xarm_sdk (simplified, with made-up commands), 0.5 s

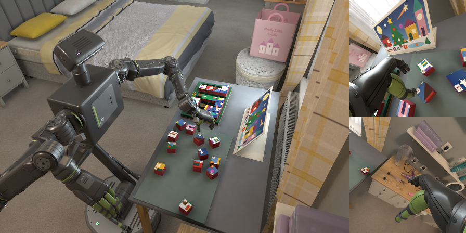R 352 -410 1176, 0 -1 -100, 100 0 0, 96, tips 15 -12 123, 21 106 124, 4 106 125, -13 107 122, -28 104 102. L 487 298 860, 1 1 -100, -79 -61 -1, 54, tips 15 -12 124, 23 -82 126, 6 -82 126, -10 -40 66, -21 -39 60. Base. Camera 739 -706 1909, -29 67 -68, 93 36 -4
right.set_servo_cartesian([351.8, -409.7, 1176.5, 179.8, 0.3, 90.0])
right.set_gripper_position(850)
right.move_thumb(15.0, -12.0, 123.1)
right.move_index(21.1, 105.6, 124.2)
right.move_middle(4.0, 106.3, 125.3)
right.move_ring(-12.5, 106.7, 121.6)
right.move_little(-28.1, 104.4, 102.2)
left.set_servo_cartesian([486.7, 297.7, 859.6, -179.5, 0.1, -52.6])
left.set_gripper_position(482)
left.move_thumb(14.7, -12.1, 124.4)
left.move_index(23.5, -81.5, 125.9)
left.move_middle(5.9, -81.5, 125.5)
left.move_ring(-9.8, -40.3, 65.7)
left.move_little(-21.3, -39.3, 59.8)
base.move(0.0, 0.0, 0.0)

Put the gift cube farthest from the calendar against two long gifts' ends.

right.set_servo_cartesian([351.8, -410.4, 1176.3, 179.8, 0.3, 90.0])
right.move_thumb(14.9, -12.0, 123.1)
left.set_servo_cartesian([502.1, 143.9, 858.9, -179.8, 0.2, -71.4])
left.set_gripper_position(484)
left.move_thumb(14.7, -11.9, 124.4)
left.move_index(23.4, -81.7, 125.9)
left.move_middle(5.9, -81.7, 125.5)
left.move_ring(-9.8, -40.5, 65.7)
left.move_little(-21.1, -39.3, 59.8)
base.move(0.0, 0.2, 0.0)
